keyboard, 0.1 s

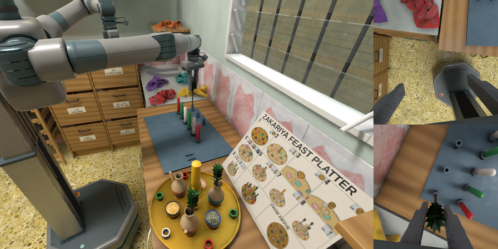R 36 460 1053, 0 100 0, -80 0 -59, 32. L -401 308 1083, 0 100 0, 51 0 -86, 128. Base. Camera 633, 0 57 82, 100 0 0

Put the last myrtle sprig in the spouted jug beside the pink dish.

R> a1 r22 s6 x5
